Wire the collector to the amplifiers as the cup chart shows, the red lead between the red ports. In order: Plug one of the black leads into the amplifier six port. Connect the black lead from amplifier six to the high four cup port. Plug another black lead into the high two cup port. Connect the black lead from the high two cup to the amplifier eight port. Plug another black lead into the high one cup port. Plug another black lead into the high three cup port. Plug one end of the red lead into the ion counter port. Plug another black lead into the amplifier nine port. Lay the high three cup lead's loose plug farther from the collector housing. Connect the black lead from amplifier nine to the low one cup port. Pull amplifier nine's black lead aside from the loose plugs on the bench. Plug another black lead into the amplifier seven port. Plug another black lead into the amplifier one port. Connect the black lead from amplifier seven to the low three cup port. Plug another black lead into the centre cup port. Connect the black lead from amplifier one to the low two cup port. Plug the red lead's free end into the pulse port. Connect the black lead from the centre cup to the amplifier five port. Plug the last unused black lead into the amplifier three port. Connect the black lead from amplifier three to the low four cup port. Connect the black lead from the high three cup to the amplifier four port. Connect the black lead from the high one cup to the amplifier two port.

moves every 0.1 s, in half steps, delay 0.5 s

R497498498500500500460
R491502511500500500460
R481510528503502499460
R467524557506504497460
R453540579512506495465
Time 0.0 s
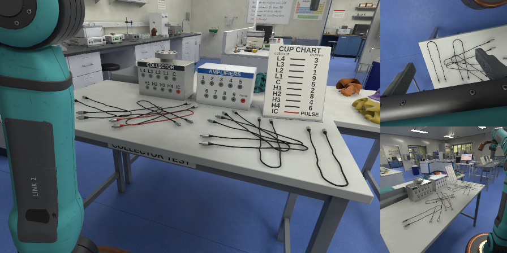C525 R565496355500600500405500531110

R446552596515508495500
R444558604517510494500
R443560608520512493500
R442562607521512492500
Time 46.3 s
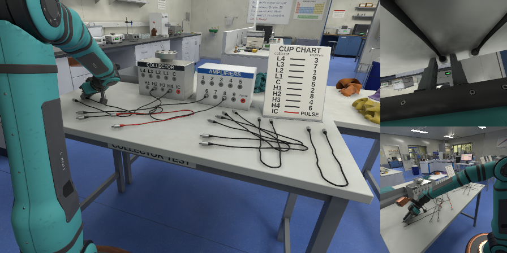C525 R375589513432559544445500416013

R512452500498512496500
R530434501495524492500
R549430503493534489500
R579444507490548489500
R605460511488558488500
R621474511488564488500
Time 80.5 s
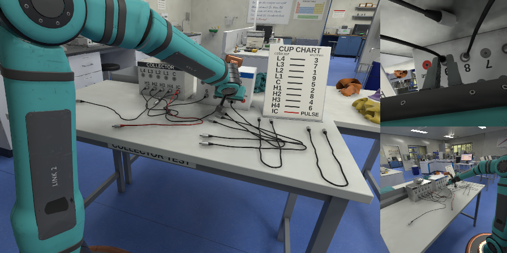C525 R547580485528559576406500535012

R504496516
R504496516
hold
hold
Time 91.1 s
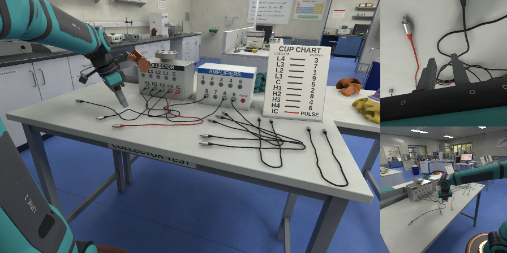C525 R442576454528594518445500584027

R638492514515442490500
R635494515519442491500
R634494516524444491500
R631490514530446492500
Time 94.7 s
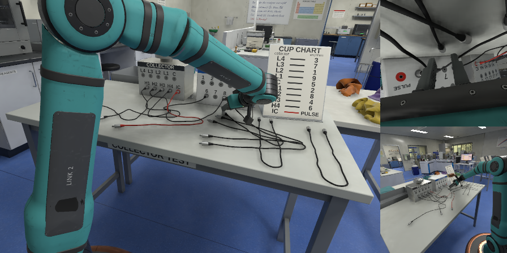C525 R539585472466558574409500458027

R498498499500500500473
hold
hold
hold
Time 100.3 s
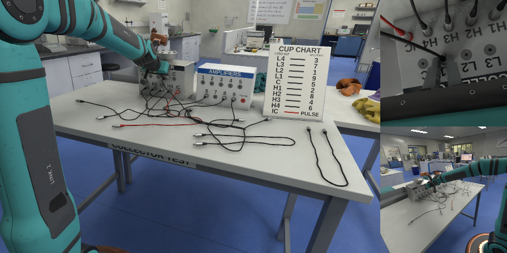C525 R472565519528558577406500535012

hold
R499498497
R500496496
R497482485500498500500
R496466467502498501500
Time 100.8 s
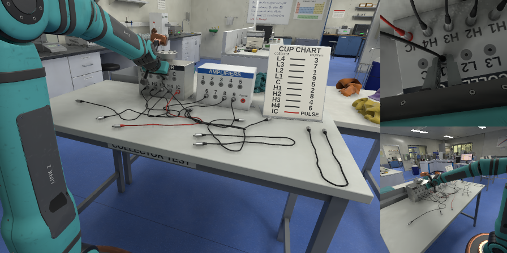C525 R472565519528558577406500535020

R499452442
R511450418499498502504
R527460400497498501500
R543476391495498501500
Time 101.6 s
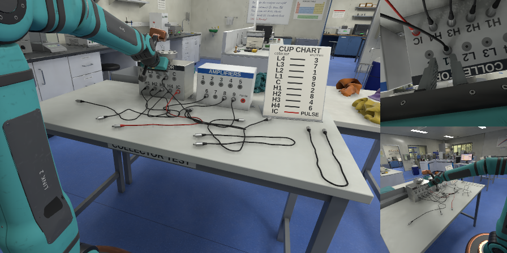C525 R472558511528558577406500534026

R561564408495498501500
R560568414495498501500
R551566433
R537560452496500500500
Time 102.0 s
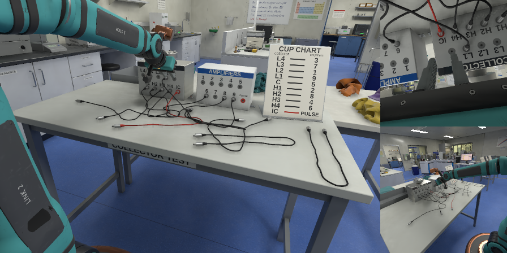C525 R482558490525561575405500532026

R523548476
R512534491
R504520498
R501508498
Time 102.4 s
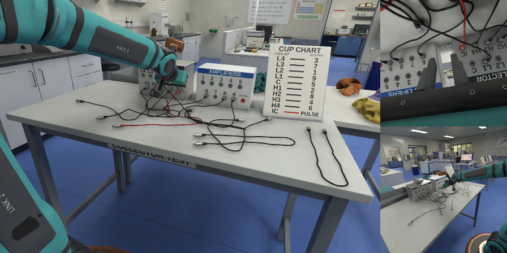C525 R491568476524563574405499531026

hold
hold
R502504508492496502487
R503512518481494505500
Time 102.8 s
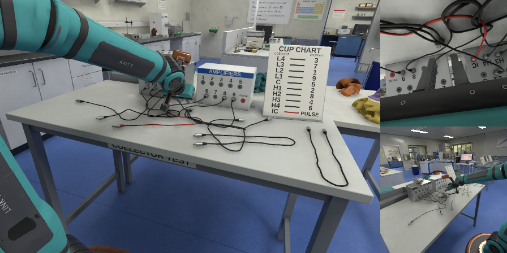C525 R496577470523564573405500530026

R507520527474492508500
R508522526473494507500
R507526523481496505500
R504530521
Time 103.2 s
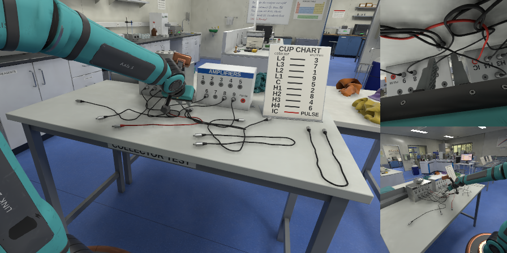C525 R496579470524564573405500531026

R503532515
R501528510
R501518503
R500510500
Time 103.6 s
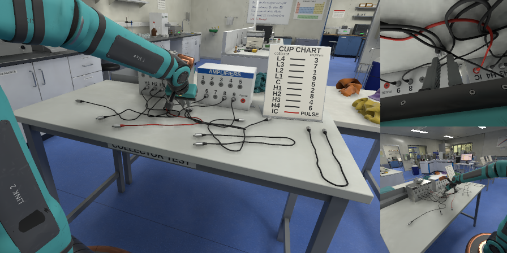C525 R498582475518575564404500527013

hold
hold
R498500499
R498500499500500500486
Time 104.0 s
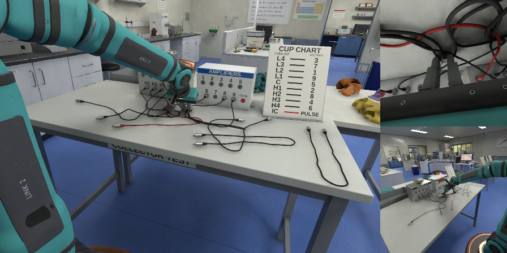C525 R498588477517577562403500526013

hold
hold
hold
hold
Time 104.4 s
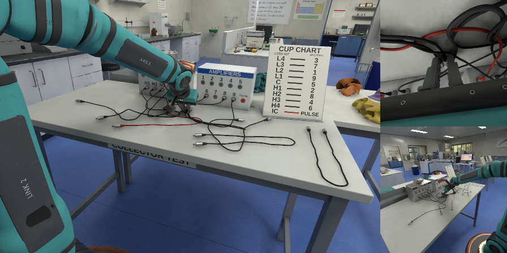C525 R498589478517577562403500526013

hold
hold
hold
R501500498500500500527
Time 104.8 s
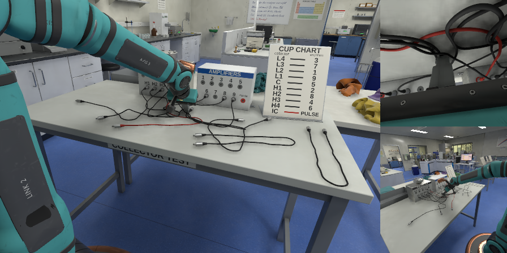C525 R498589478517577562403500526000

hold
hold
hold
hold
R498498499
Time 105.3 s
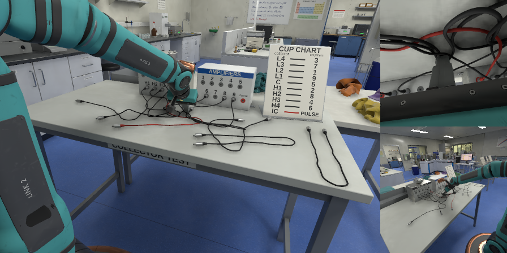C525 R498589478517577562403500526000

hold
hold
hold
hold
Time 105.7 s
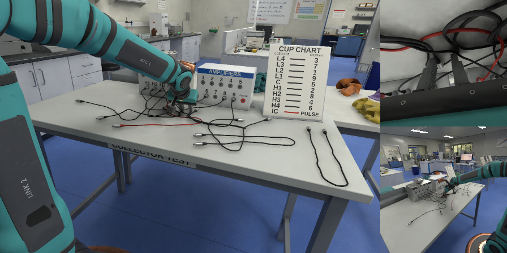C525 R498589477517577562403500526027

R503498506
R510498515
R513498521
R515498523500500500509
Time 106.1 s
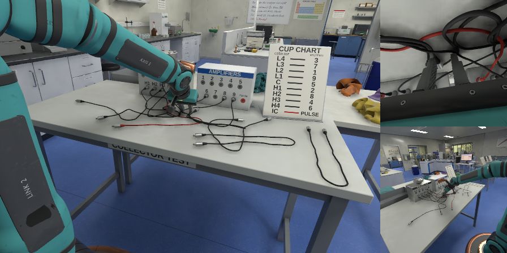C525 R498589477517577562403500526027

R511496516
R511496509500500500509
R507486500
R508474491503502499500
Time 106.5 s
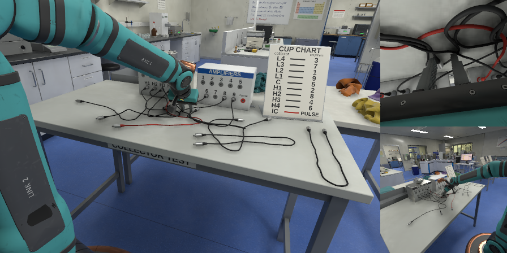C525 R499589479517577562403500526027

R515464479515506495500
R522460467528512491482
R528460461537516489500
R528464461535518488500
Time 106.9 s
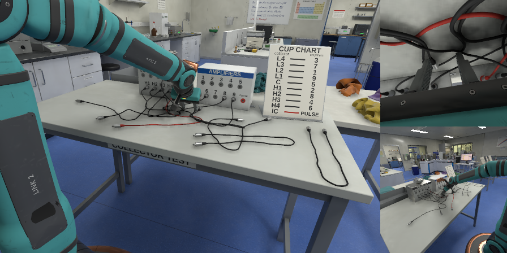C525 R502589482517577562403500526044

R519476472524514491500
hold
R503496495
hold
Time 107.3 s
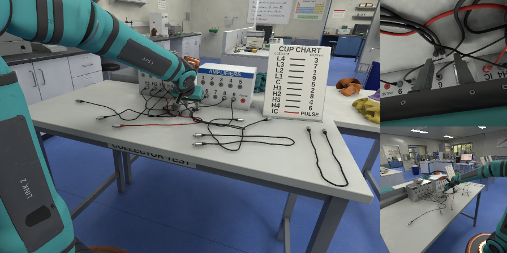C525 R505583478522570568405500530027

hold
hold
hold
hold
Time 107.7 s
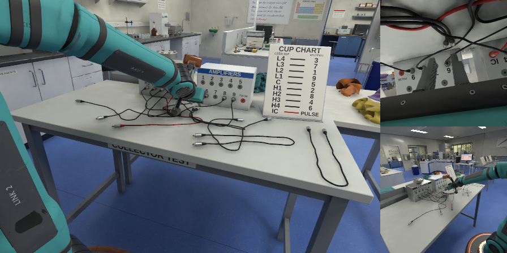C525 R508579474530559575407500537026

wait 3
R494500506490500506486
R490502513479500508500
R488506516470500512500
R489508519464500514500
R488508521460500516500
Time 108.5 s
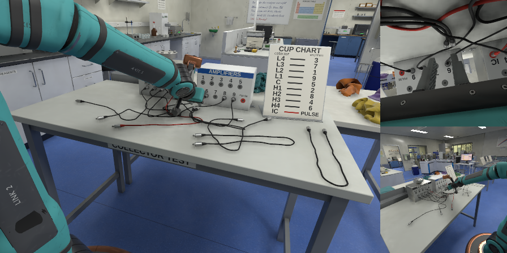C525 R508579474530559575407500537026

R487506522459502515500
R489510519461502514500
R491518516474500508500
R497530510488500505500
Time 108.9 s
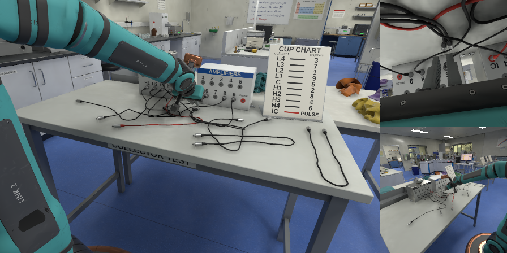C525 R506580476527567569407500537012

R499534506
R500530504
R499520502
R498514499
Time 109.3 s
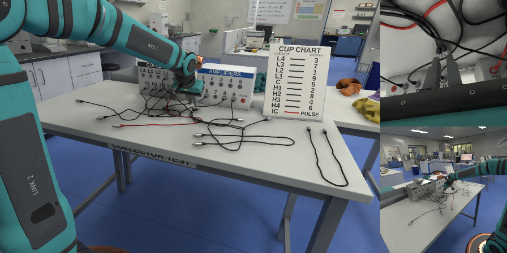C525 R504582480520584551407500538012

hold
hold
R498500499500500500487
hold
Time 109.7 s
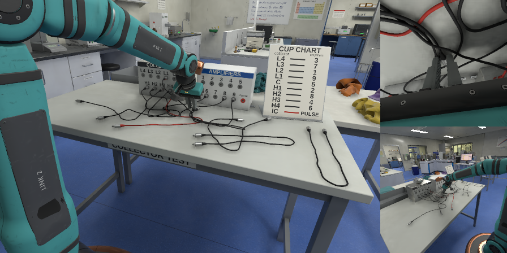C525 R504588481519587546407500538012

hold
R500500500
hold
hold
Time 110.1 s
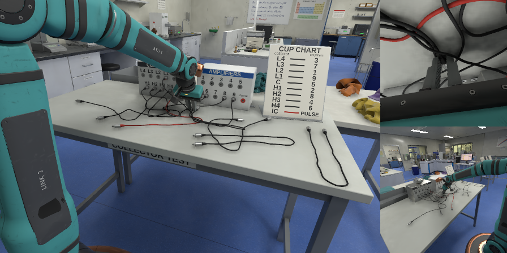C525 R504590481519587546407500538012

hold
hold
R501500491
R505500480500502500500
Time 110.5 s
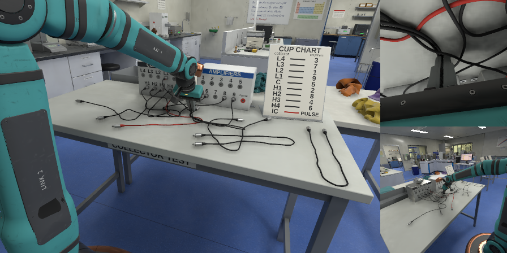C525 R504589481519587546407500538002

R518500469500512500500
R531500463500522500500
R546500465500532500500
R553500466498536499500
R544494477498528499500
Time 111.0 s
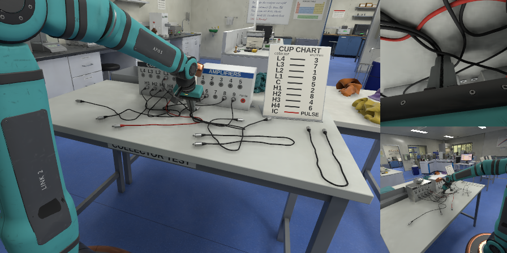C525 R504589481519587546407500538002

R527490486498514499500
R499486497498494499500
R474488505501478498500
R459496511501468498500
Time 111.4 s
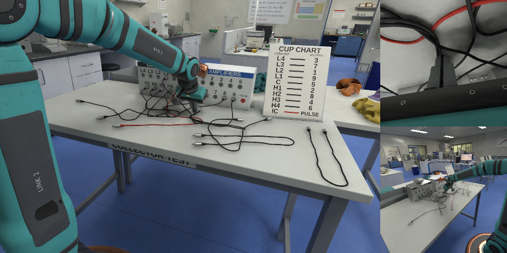C525 R509589476523586545412499547002

R455502513500468500500
R466506510499476502500
R478506506499484502500
R490504501
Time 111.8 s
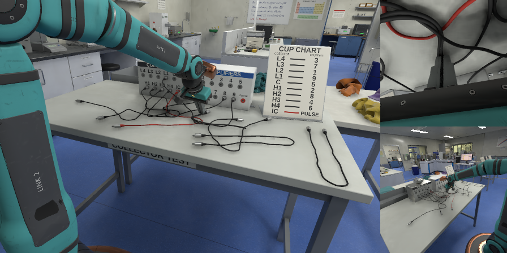C525 R514588473528587541417500556002

hold
hold
hold
hold
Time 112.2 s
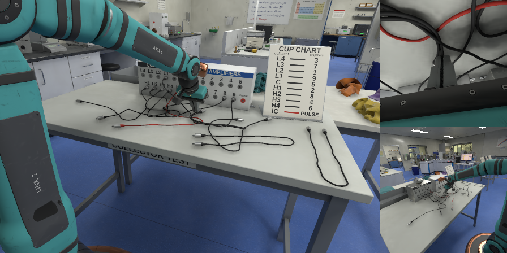C525 R508589476521587545409501541002

hold
hold
hold
hold
